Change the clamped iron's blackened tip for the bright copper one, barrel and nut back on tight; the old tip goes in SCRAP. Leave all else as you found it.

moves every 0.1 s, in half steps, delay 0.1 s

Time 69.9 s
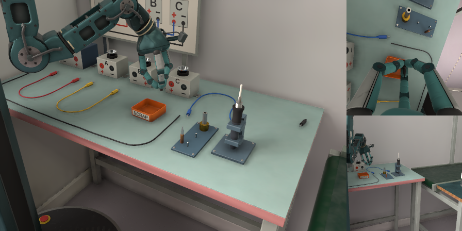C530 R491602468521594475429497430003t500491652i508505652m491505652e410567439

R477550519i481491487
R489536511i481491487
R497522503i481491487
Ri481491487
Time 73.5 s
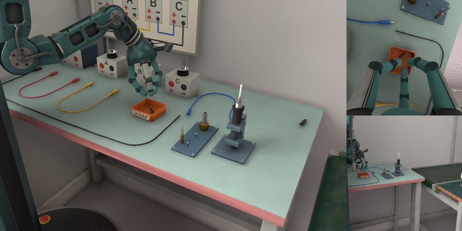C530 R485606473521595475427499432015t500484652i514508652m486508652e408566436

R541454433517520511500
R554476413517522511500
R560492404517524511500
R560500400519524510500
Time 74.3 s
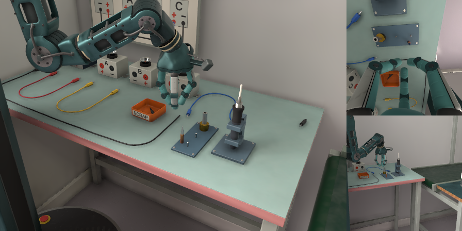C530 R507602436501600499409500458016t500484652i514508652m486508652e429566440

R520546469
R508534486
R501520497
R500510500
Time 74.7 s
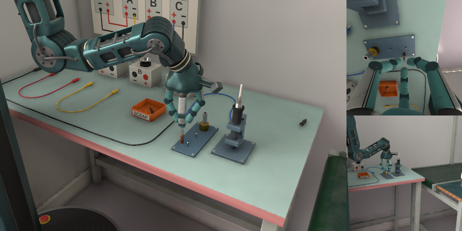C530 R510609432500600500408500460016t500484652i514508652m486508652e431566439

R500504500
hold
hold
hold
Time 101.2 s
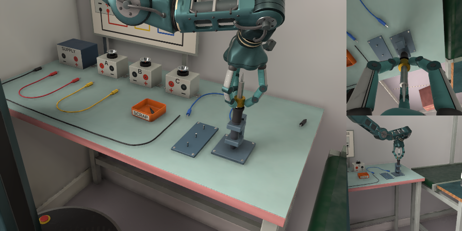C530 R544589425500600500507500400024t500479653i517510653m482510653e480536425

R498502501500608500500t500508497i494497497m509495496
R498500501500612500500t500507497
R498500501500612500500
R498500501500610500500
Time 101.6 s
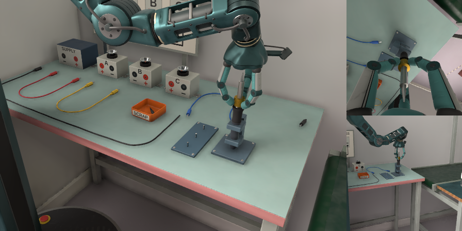C530 R544590425500600500433500426022t500481653i516509652m483510653e469548429

R498500501500612500500
R499500503499604498500
R501500502499564498500
R501500502500524500500
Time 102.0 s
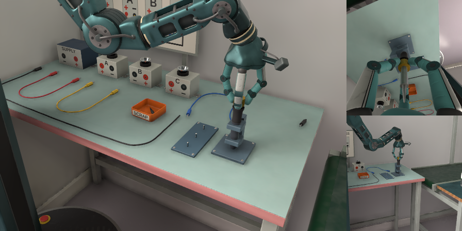C530 R544590425500600500400500493022t500481652i516510652m483510653e464552434

R500500500500504500500
hold
hold
hold
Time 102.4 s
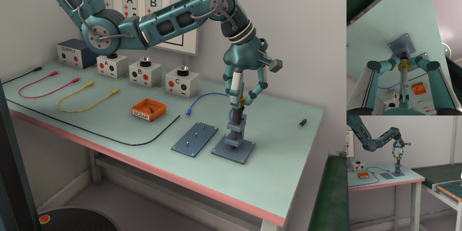C530 R544590425500600500400500497022t500481652i516509652m483510653e464552435

hold
hold
R498498501
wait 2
R498498501500498500500t500504499i496497498m505496498
R498498501500492500500t500501499i499499499m502499499
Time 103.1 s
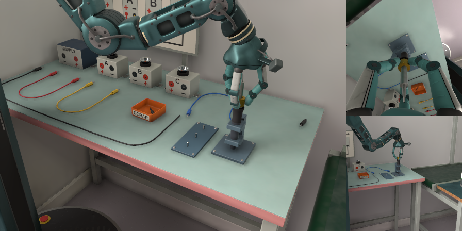C530 R544590425500600500400500497022t500481652i516509652m483510653e464552435

R498500501500482500500t500499500i501500500m499500500
R501500502500468500500i501501500m499501500
R500500500501436502500t500498500i502501500m498501500
R499500498501406502500t500498500i502501500m497502500
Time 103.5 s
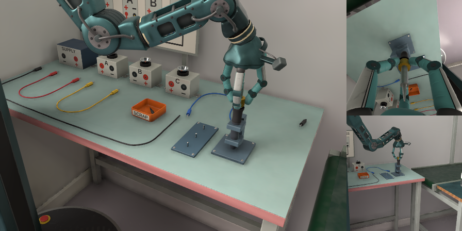C530 R543590425500600500405500469025t500479653i518511653m482510653e465551432

R500500500500392500500t500498500m498501500
R502500499500390500500m498501500
R502498499500390500500
R502498499502388499500
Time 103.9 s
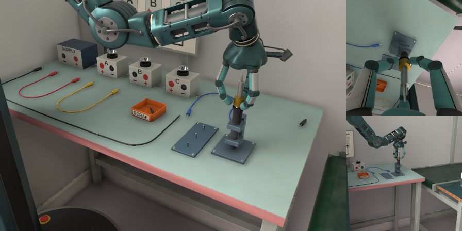C530 R543590425500600499448499415029t500477653i520511653m480512653e471546428

R502500499502388499500
R500500500500396500500
R499498503500434500500
hold
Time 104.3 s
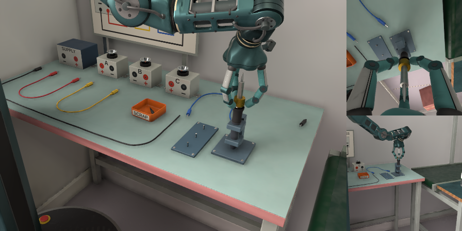C530 R543590425500600500522500402030t500477653i520511653m480512653e482533425

R500500500
hold
Rt500504500i497498500m503498500
R502500499500502500500t500506500i495497500m505497500
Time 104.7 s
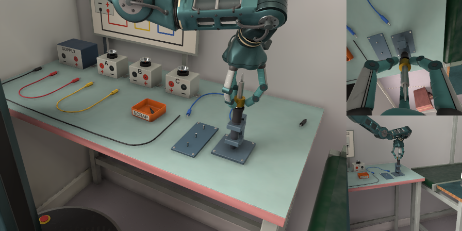C530 R543590425500600500526500403029t500477653i519511653m480512653e484531425

R502500499500508500500t500506500
R500500500500518500500t500506500i500500499m505497500
R499500498500532500500t500503498i496498498m504498498
R499502498500564500500t500506497i492495496m508495496
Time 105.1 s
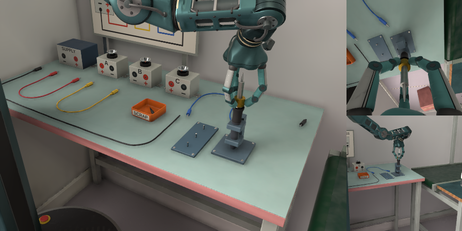C530 R543589425500600500517500401023t500482654i518510653m483510654e483532425

R501502497500594500500t500506496i491495496
R500500500500608500500
R500500500500612500500i493496497
R498500501500612500500
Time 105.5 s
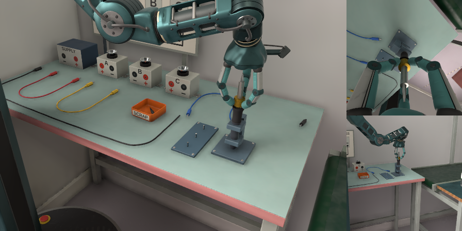C530 R544590425500600500450500413021t500481653i517510652m484509653e474543426

R498500501499612498500
R498500501499612498500
R498500501500602500500
R500500500500564500500
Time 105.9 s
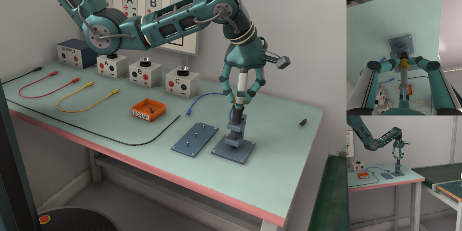C530 R544590425500600500401500486021t500481653i517510652m484509653e464552434

R500500500500524500500
hold
hold
R500500500500496500500t500505498i495497498m505497497
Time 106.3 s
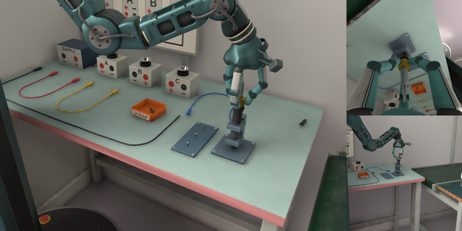C530 R544590425500600500400500497021t500481652i517510652m484509653e464552435

R500500500500492500500t500502499i498499499m502499499
R500500500500482500500t500499500i501500500m499500500
R498500501500466500500t500498500i501501500m499501500
R497500499500434500500t500498500i501501500m498501500
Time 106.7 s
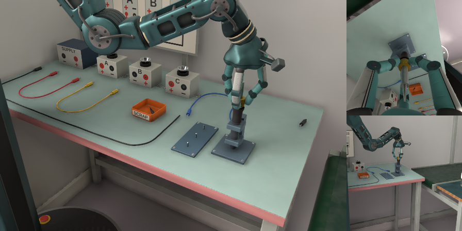C530 R544590425500600500401500487024t500480653i518510653m483510653e464552434

R499500498500406500500t500498500i502501500m498501500
R502500499500392500500t500498500m498501500
R502500499500388500500m498501500
R502500499500388500500
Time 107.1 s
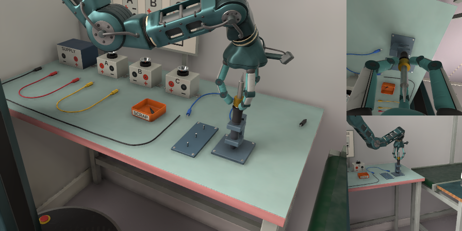C530 R543590425500600499432500427028t500477653i520511653m481511653e468548429

R502498499500388500500
R502498499500390500500
R500498500501396502500
R499500503503434501500
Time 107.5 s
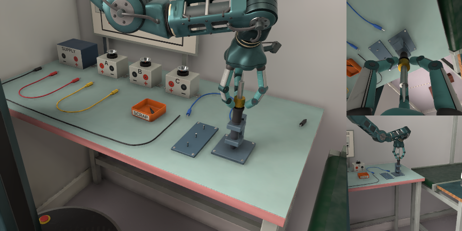C530 R543590425500600499517499401030t500476653i520512653m480512653e483532425

hold
hold
hold
hold
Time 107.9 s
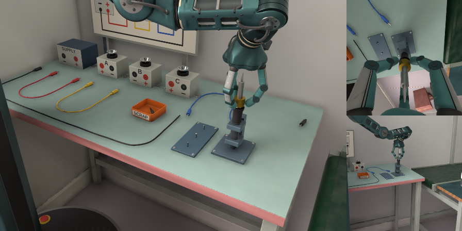C530 R543590425500600501527501404030t500476653i520512653m480512653e484530425

hold
R501500497
R501500497
hold
hold
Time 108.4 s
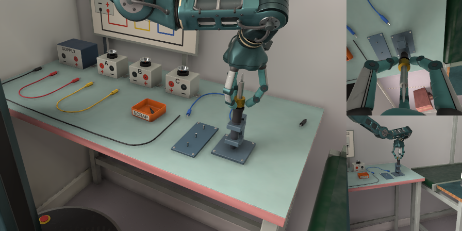C530 R544590425500600501527501404030t500476653i520512653m480512653e484530424

R501500502498502501500t500504500i497498500m503498500
R501500502498506501500t500506500i495497500m505497500
R500500500500518500500t500506500
R500500500500534500500t500501500
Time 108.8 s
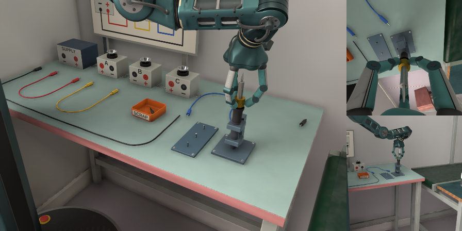C530 R544590425500600500523500403024t500480653i517510653m482510653e484530425

R499502498499566498500t500504497i495497497m505497497
R499502498499594498500t500507497i492496496m508495496
R500500500502608499500t500507497
R500500500502612499500i494497497
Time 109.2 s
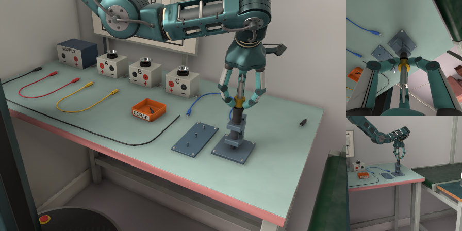C530 R544590425500600500469500405021t500480653i516509652m483510653e477540425

R498500501500612500500
R498500501500610500500
R501500502500612500500
R501500502500604500500
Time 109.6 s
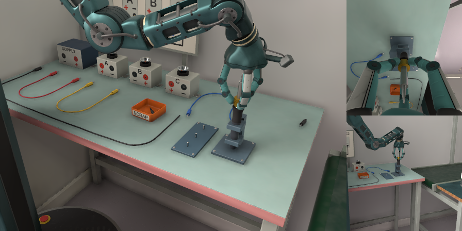C530 R544590425500600500405500469021t500481653i516509652m483510653e465551432

R501498502499564498500
R501498502499524498500
hold
hold
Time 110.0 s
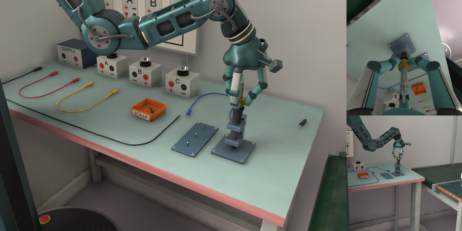C530 R544590425501600500400501498021t500481653i516509652m483510653e464552435

R500500500500496500500t500504498i496497498m505496497
R500500500500492500500t500502499i498499499m502499499
R500498500500482500500t500499500i501500500m499500500
R500498500500466500500t500499500i501501500m499501500
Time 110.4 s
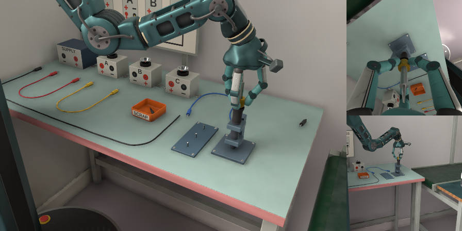C530 R544590425501600500400501491023t500480653i517510653m483510653e464552434

R500500500499434503500t500498500i502501500m498501500
R500502500499406503500t500497500i502501500m498501500
R500502500500392500500m498501500
R501500497502388499500
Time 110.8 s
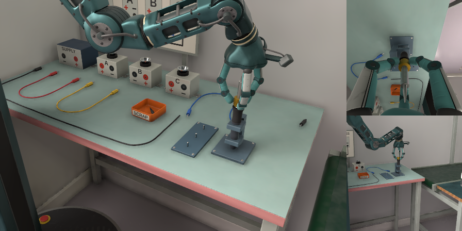C530 R544590425500600499418499443028t500477653i519511653m481511653e467550431

R501498497502388499500
R502498499500388500500
R500500500500388500500
R501500502500396500500
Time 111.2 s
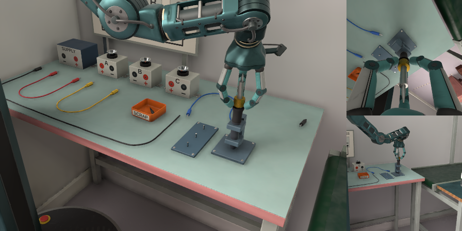C530 R544590425500600500498500400029t500477653i520511653m480512653e480536425

R501498502501434502500
Ri501500500
R500500500500498500500
hold
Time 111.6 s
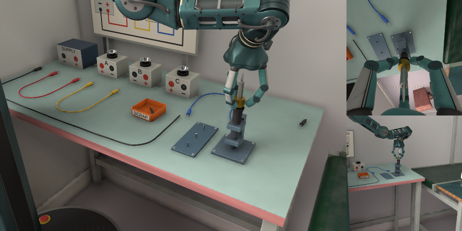C530 R544590425500600500527500404030t500477653i520512653m480512653e485530425

Rt500504500i497498500m503498500
R500500500500504500500t500506500i495497500m505497500
R500502500500508500500
R500500500500518500500t500501500
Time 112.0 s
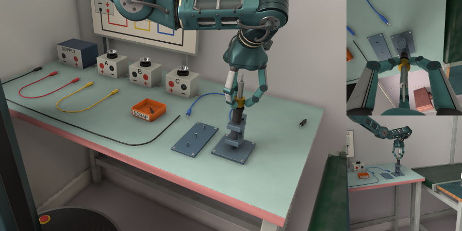C530 R544590425500600500524500403023t500480653i517510653m482510653e484530425

R500500500500534500500t500504498i495497497m505497497
R499502498500566500500t500507496i492496495m509495495
R499502498500594500500t500507497i493496496m508495496
R500500500499608498500
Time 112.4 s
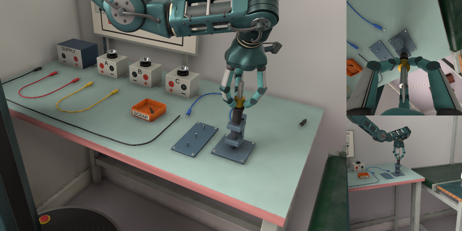C530 R544590425500600500479500402021t500481652i516509652m483510653e477539425

R500500500499612498500t500506498m507496497
R498500501500612500500
R500500500500612500500
R500500500500612500500
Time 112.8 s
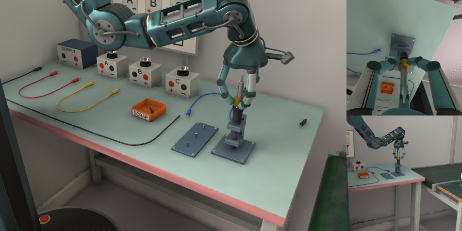C530 R544590425500600500419500441021t500481653i516509652m483510653e469548429

R500500500499604498500
R500500500499564498500
R500500500500522500500
R500500500500504500500
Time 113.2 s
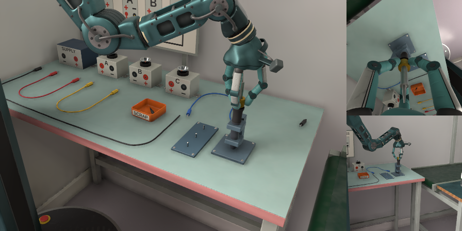C530 R544590425500600500400500496021t500481653i516509652m483510653e464552434

hold
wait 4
R498500501
hold
hold
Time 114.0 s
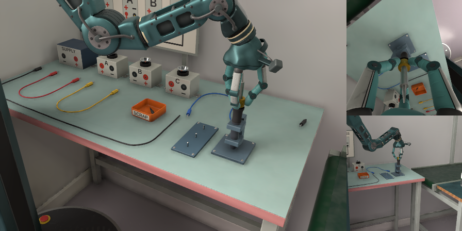C530 R544590425501600500400501497021t500481653i516509652m483510653e464552435

R498498501500498500500t500504498i496497498m505496497
R498498501500492500500t500501499i498499499m502499499
R500500500500482500500t500499500i501500500m499500500
R500500500500466500500t500499500i501501500m499501500
R498500501501434502500t500498500i502501500m498501500
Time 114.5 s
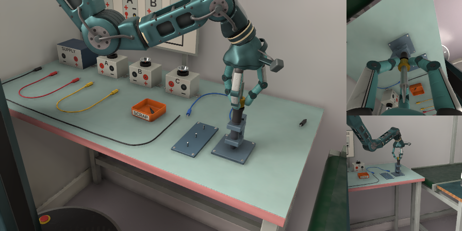C530 R544590425501600500400501490023t500480653i517510652m483510653e464552434

R498500501501406502500t500498500i502501500m498501500
R502500499500392500500t500498500m498501500
R501500497500388500500m498501500
R501498497500388500500
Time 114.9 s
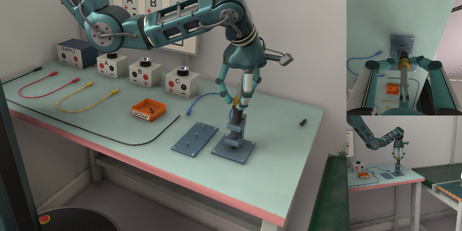C530 R543590425500600500425499434028t500477653i519511653m481511653e468548429

R502498499502388499500
R503500501500388500500
R502500499500396500500
R501498502502436499500
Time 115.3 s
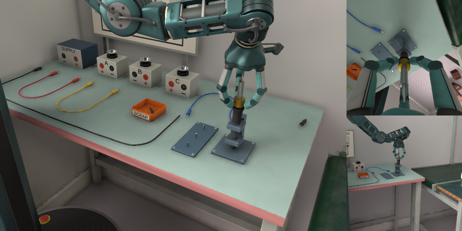C530 R543590425500600499498499400030t500476653i520511653m479512653e480536425

R499498503502476499500
hold
hold
R502500499498504501500t500504500i497498500m503498500
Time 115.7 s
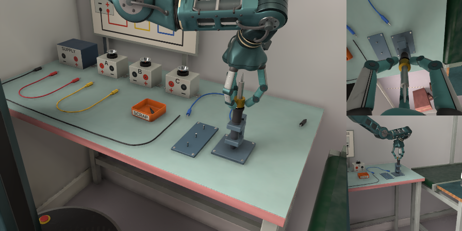C530 R543590425501600500528500404030t500476653i520511653m479512653e484531425

R502500499498510501500t500506500i495497500m505497500
R502500499500520500500t500506500
R499502498500534500500i499500500m505497500
R499502498500564500500t500504498i496498498m505497498
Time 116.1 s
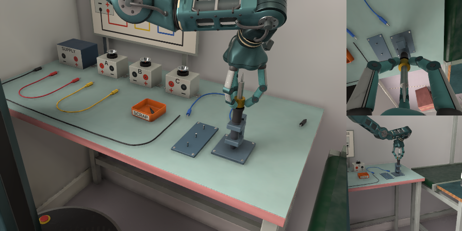C530 R544590425500600500517500401023t500480654i517510653m482510653e482533425

R499502498500594500500t500507496i492495495m508496495
R500502500500610500500i492495496m507496496
R500500500500612500500
R498500501499612498500i494496497
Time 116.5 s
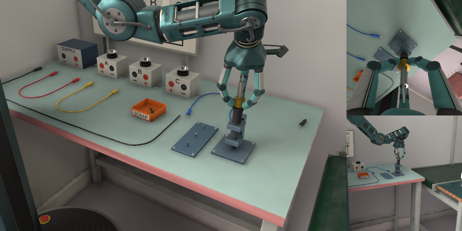C530 R544590425499600500450499413021t500481653i516509652m484509652e471545428

R498500501499612498500
R498500501500610500500
R500500500502602499500
R500498500501566497500
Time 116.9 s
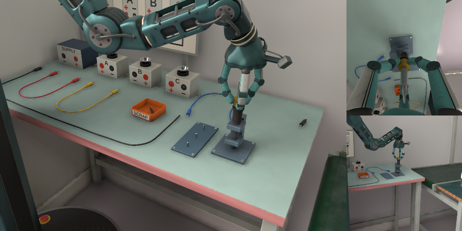C530 R543590425500600500405499468021t500481653i516509652m484509652e465551432

hold
R500500500498504501500
hold
R500498500t500505498i495496498m505497498
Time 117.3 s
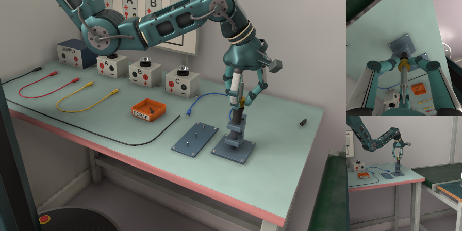C530 R544590425501600500400501497021t500481652i516509652m483510652e464552435

Ri496497498m504497498
Ri496497498
R500498500500498500500t500502499i498498499m502499499
R500500500500496500500t500499500i499500500m501500500
R500500500500488500500i501500500m499500500
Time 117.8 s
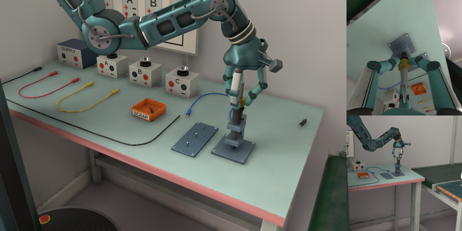C530 R544590425500600500400500496023t500480653i517510653m483510653e464552435

R500500500500476500500t500499500i501501500m499501500
R500500500500450500500t500498500i502501500m498501500
R497500499501418502500t500497500i502501500m498501500
R499500498501398502500t500498500
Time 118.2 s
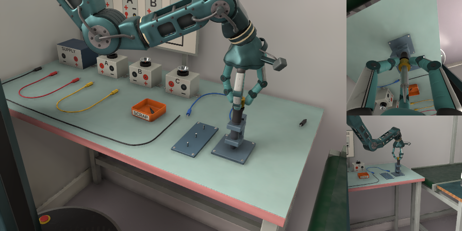C530 R544590425500600499403500476026t500479653i519511653m482511653e464552433

R502500499502390499500
R502500499502388499500
R502500499500388500500
R502498499500388500500
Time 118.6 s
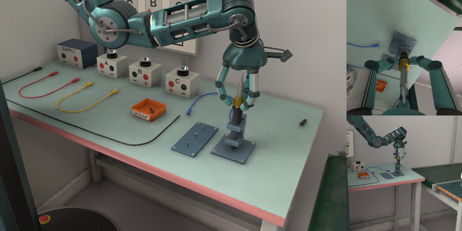C530 R543590425500600500449500414029t500477653i520511653m480511653e472545427

R502498499500388500500
R501498502502414499500
R499500503502458499500
R498500501
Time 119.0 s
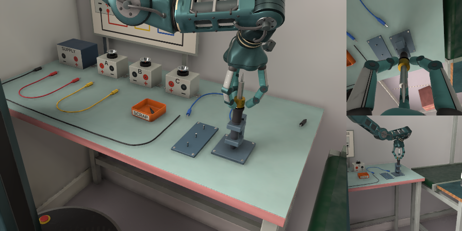C530 R544590425500600500526500403029t500477653i520511653m480511653e484531425

hold
hold
R502500499500502500500t500506500i495497500m505497500
R502502499500508500500
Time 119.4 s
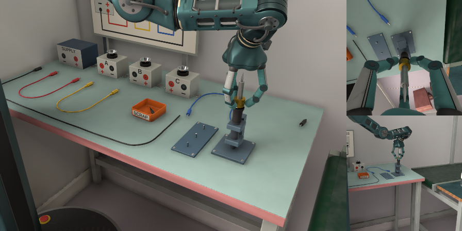C530 R543590425501600500527500404029t500477653i520511653m480511653e484530425

R500500500500518500500t500506500i495497500m505497500
R500500500500534500500t500503498i497498498m503498498
R500502500498566501500t500506497i493496496m508495496
R500502500500594500500i492495495m509495495
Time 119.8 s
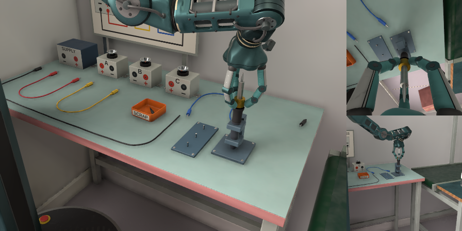C530 R544590425500600500513500401023t500480654i517510654m483510654e482533425

R499500498500608500500m508495496
R499500498500612500500i493496497
R500500500500612500500
R498500501500612500500
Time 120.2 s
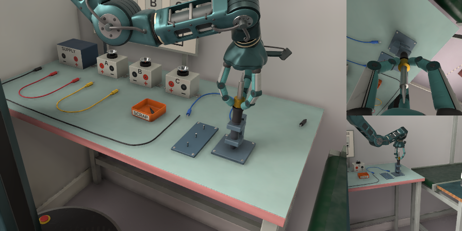C530 R544590425500600500441499419022t500480653i516509652m483510653e471545428

R498500501499612498500
R500500500499604498500
R500500500499564498500
R500500500500524500500
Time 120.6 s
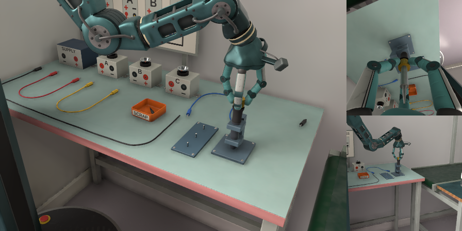C530 R544590425500600500401500487022t500481653i517510653m483510653e464552434

hold
hold
R500500500500496500500t500505498i495497498m506496497
R500500500500492500500t500502499i498499499m502499499
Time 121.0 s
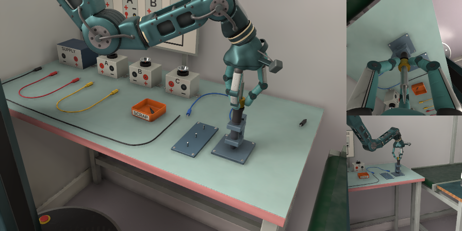C530 R544590425500600500400500497022t500481653i517510653m483510653e464552435

R500500500500482500500t500499500i501500500m499500500
R500500500500466500500t500498500i501501500m499501500
R500500500500434500500t500498500i502501500m498501500
R497500499501406502500t500497500i502501500m498501500
